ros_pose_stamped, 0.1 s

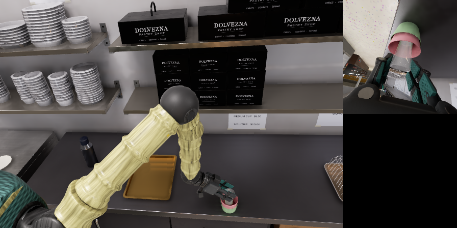R 502 -753 117, 14 -75 -64, 98 18 0, 46. Camera -302 -681 1110, 82 17 -55, 14 -99 -9
pose: {position: {x: 0.5017, y: -0.7530, z: 0.1169}, orientation: {x: 0.582, y: 0.695, z: -0.271, w: 0.325}}
gripper: {position: 0.0456}

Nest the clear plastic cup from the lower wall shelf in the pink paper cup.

pose: {position: {x: 0.5012, y: -0.7525, z: 0.1072}, orientation: {x: 0.582, y: 0.695, z: -0.270, w: 0.325}}
gripper: {position: 0.0422}
